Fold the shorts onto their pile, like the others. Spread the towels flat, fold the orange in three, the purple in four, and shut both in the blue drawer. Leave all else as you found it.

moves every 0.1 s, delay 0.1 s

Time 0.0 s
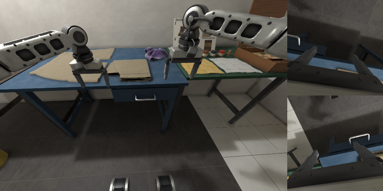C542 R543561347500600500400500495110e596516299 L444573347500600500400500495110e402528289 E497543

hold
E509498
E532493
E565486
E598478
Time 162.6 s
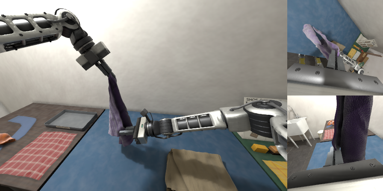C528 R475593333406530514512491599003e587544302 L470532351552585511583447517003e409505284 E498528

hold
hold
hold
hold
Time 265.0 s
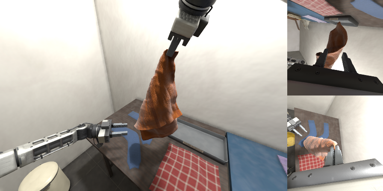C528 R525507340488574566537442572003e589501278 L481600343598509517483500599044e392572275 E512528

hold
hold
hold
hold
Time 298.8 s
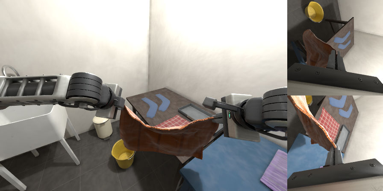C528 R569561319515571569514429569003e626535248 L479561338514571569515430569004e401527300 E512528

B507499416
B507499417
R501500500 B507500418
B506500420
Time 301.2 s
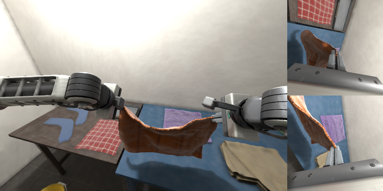C528 R568561320515571569514429569003e625535252 L478561338514571569515429569004e399527296 E512528

hold
E499500
E490513
E474537
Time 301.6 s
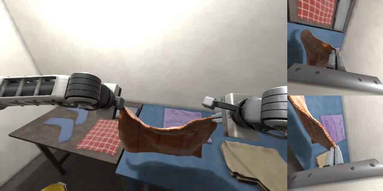C528 R568561320514571569514429569003e625534253 L478561338514571569515429569004e398527296 E512528

E458560
E453566
E464551
hold
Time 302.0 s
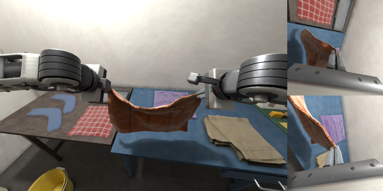C541 R553556331503571571503429571003e620530274 L461556334503571571503429571004e389522280 E503541

hold
hold
hold
hold
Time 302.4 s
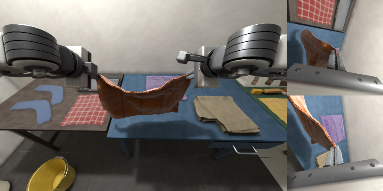C545 R548555334500571571500429571003e617528280 L456555333500571571500429571004e387521275 E500545

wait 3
R501500504 L500500504
R502500508 L501500509
R504500513 L501500514
R505500518499500500500 L502499518
R506499522 L502499523499501500500
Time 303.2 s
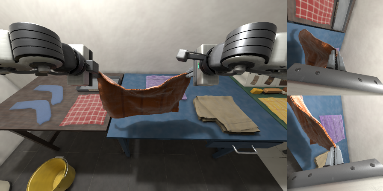C545 R549555337500571571500429571003e617529280 L456555336500571571500429571004e388521277 E500545

R507499524499501500500 L502499526
R507499525 L502499527
R507500526 L501499527499500500500
R507500526499500501500 L502499526e509497510
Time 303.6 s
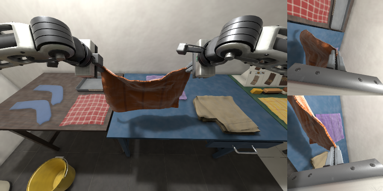C545 R552554347501572569500431572003e616529281 L457555347500572570501430572004e391521281 E500545

R507499525 L502499526e510496510
R507499525 L502499527500501500500
R507499525500501500500 L502499527499501500500
R507499526499501500500 L502499527
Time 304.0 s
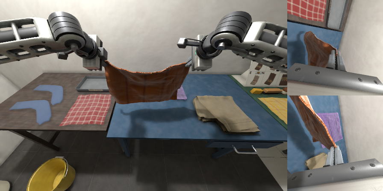C545 R555554359500573569500431573003e614530284 L458554360501573569501431573004e396521287 E500545

R507499526 L502499526
R507499525 L502499526499500500500
R507500524499501500500 L502499526
R506500523 L502499524
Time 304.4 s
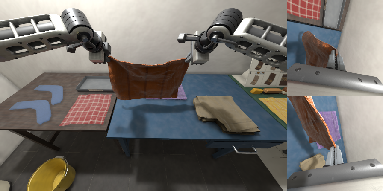C545 R558554371501574568501432574003e610530288 L459554372501574567501433574004e402521292 E500545

R505499520 L501500521
R504499514 L501499515500501500500e509497506
R503499510 L501499510
L500499505500500500500
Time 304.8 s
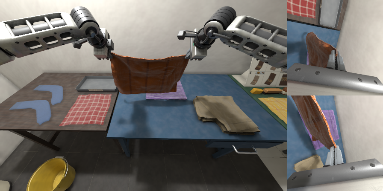C545 R560554378501574567501433574003e608530290 L459554379501574567501433574004e406521294 E500545

hold
hold
R501500500
hold
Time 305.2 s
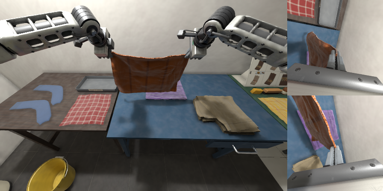C545 R560554379501574567501433574003e607530290 L459554381501574567501433574004e407521295 E500545

L500500500
hold
hold
hold
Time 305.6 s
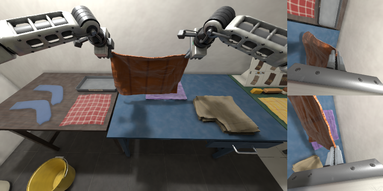C545 R560554379501574567501433574003e607530290 L459554381501574567501433574004e406521295 E500545

R500500500499500500500
hold
hold
hold
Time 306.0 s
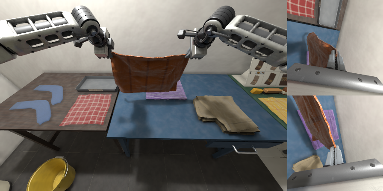C545 R560554379501575567501433575003e607529291 L459554381501574567501433574004e406521295 E500545

hold
hold
hold
hold
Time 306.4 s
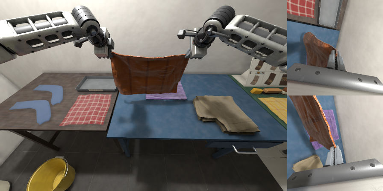C545 R560554379501574567501433574003e607529291 L459554381501574567501433574004e406521295 E500545

hold
R500504500e501501499 L500503500e500503500
R500511500e501508499 L500511500e500510500
R500519500e501517499 L500520500e500518500
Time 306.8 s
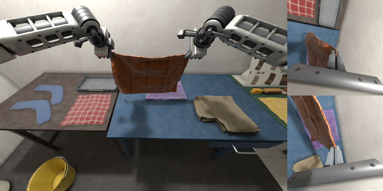C545 R560554379501574567501433574003e607530291 L459554381501574567501433574004e406522295 E500545

R500525500e501523499 L500525500e500523500
R500527500e501525499 L500527500e499525500
R500521500e500520500 L500521500e500520500
R500519500e500519500 L500519500e500519500
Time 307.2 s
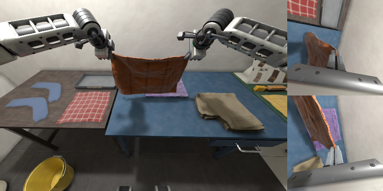C545 R560556379501574567501433574003e607531290 L459556381501574567501433574004e406523295 E500545

R501518500e500519500 L500517500e500519500
R500513500e500516500 L500513500e500516499
Re500508500 Le501508500
hold
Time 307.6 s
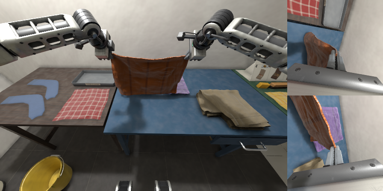C545 R560554379501575567501433575003e607529290 L459554381501574567501433574004e407521295 E500545

hold
hold
hold
hold
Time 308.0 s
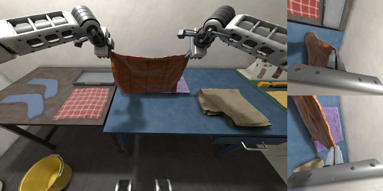C545 R560554379501574567501433574003e607529290 L459554381501574567501433574004e407520295 E500545

hold
hold
hold
hold
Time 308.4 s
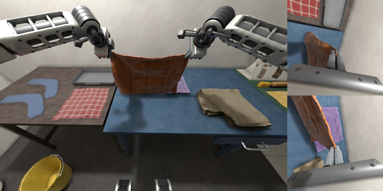C545 R560554379501574567501433574003e607529290 L459554381501574567501433574004e407520295 E500545

R500504502 L499504502
R501508504 L499508503
R500513504 L499513504
R500516503 L500516503
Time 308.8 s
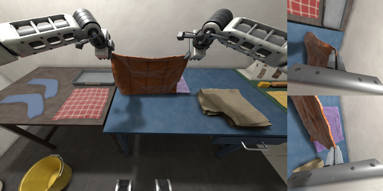C545 R560557380501575567501433575003e607530291 L459557382501574567501433574004e407522295 E500545

R500518497 L500518497
R500519491 L500519491499500500500
R500519484499500501500 L499519484
R500519481 L500519481499500500500
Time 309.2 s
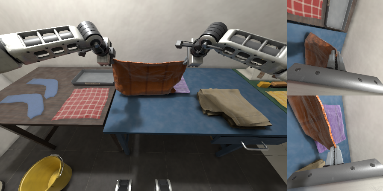C545 R560564378501575567501433575003e608533290 L459564380501575566501434575004e406525295 E500545

R500519480498501500500 L499519480498500500500
R499519481 L500518481
R499519483 L499519482
R500518483499500500500 L500518483499500500500e494503495
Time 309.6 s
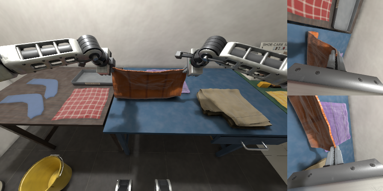C545 R560573369501576565502435576003e613537285 L459573370501576565501435576004e401529291 E500545

R500518482498500500500 L500518483498500500500
R500518482498500501500 L500518482498500500500
R499518483498500501500 L499518482498500500500
R500518482498500500500 L499518482
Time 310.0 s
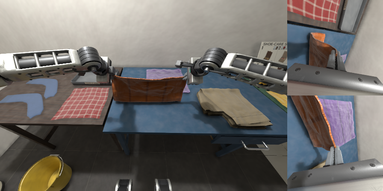C545 R560580361501577564502436577003e616539281 L459580363501577563501437577004e398530289 E500545

R500518482 L500518482498500500500
R500518482498500500500 L500518482
R499518482e504503493 L500517482
R499518481498500500500e504502493 L499518481498500500500
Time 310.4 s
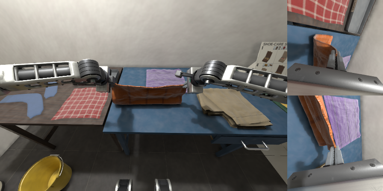C545 R560587354501578562502438578003e618541278 L459587356501578562501438578004e396533287 E500545

R500518481 L499518481
R500518482498500500500 L500518482498500500500
R499517482 L500517482
R500517482498500500500 L499518482498500500500e496517493
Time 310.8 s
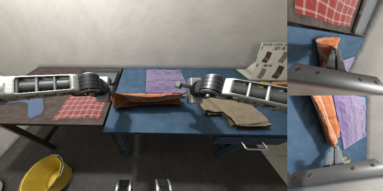C545 R559596345501580560501440580003e620544274 L458596347501580560501440580004e394538284 E500545

R500518481 L500518481e495521491
R499518482498500500500 L500518482498500500500e496521491
R499518482498500500500 L499517482e497518491
R500519482498500500500 L500518482498500501500e497519491
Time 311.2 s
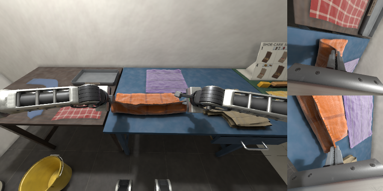C545 R559604338501581558501442581003e621546271 L458604339501581558501442581004e392546280 E500545

R500518481498500500500 L500518482e498520490
R500518481 L500518481498501500500e497519488
R499517481498500500500 L499517481e497517487
R499517481 L499517481498500500500e498517487
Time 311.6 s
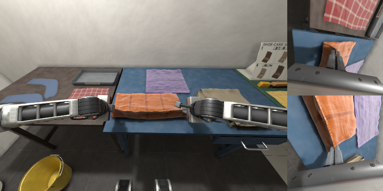C545 R559611330501582557501443582003e622548269 L458610332501583556502444583004e391552277 E500545

R500516481498501500500 L500516481e498517487
R500516480498501500500 L500516480499500500500e498516486
R500514480498500500500 L500515480499500500500e498516485
R499513479 L499513480498500500500e498515484
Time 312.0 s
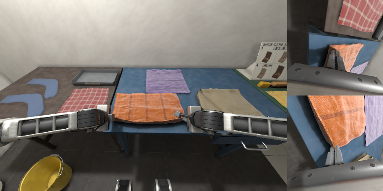C545 R559618321501584555502445584003e623551266 L458618322501584555501445584004e390561269 E500545

R499512481498500501500 L500511480e498513485
R500509483 L500509483499500500500e499511487
R500507486 L500506487e499507490
R500504491499500499500 L499504491
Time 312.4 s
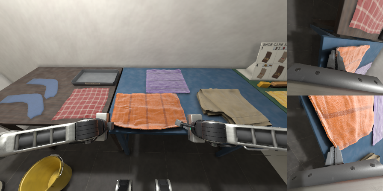C545 R559622313500584554502446584003e624553263 L458622315501585553501447585004e389566264 E500545

R500502496 L499503495
R499501498 L500502498499500500500
hold
R500500500
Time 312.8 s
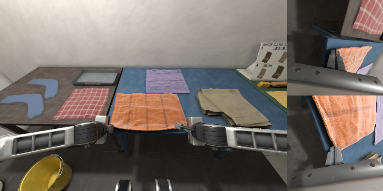C545 R559623312501585553501447585003e624553263 L458623314501585553501447585004e389566263 E500545

hold
R500500500500500500511 L500499500500500500511
hold
R500499499500500500510 L500499499500500500519
hold
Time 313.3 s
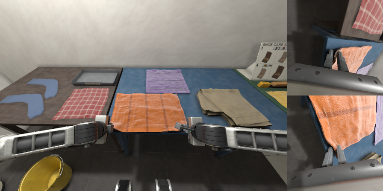C545 R559623312501585553501447585014e624553263 L458623314501585553501447585015e389566263 E500545

hold
R500498497499500500500 L500498497499500500500
R500495494497500500504 L500495493497500500504
R500491491496500500500 L500491491496500500500
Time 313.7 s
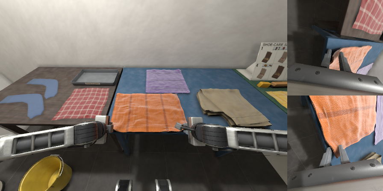C545 R559622311501585552501447585024e624553263 L458622313501585552501448585025e389566263 E500545

R500488490494500501504 L500487491494500500503
R500483492492500501500 L500483492492500500500
R500479494490500500503 L500480494490500500504
R500478496490500500500 L500478496490500501500
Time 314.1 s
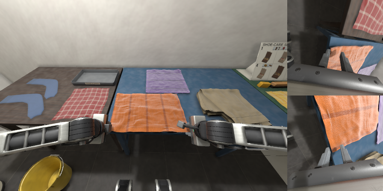C545 R559616307500590543502457590035e625548263 L458616309501590543501457590036e388563265 E500545

R500477497490500500503 L500477497490500501503
R500477498490500500500 L500477498490500500500
R500478499490500500503 L500478499490500500503
R500479502491500500500 L500479502491500500500e504489514
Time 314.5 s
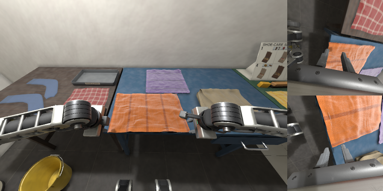C545 R559606306500596529502471596041e625544265 L458606308501596529502471596042e389559270 E500545

R500479505492500500500 L500479505492500500500
R500479508492500500500 L500479508492500500500
R500480509492500500504e496488512 L500480510492500500504
R500482510493500500500e496491511 L500481511493500500500
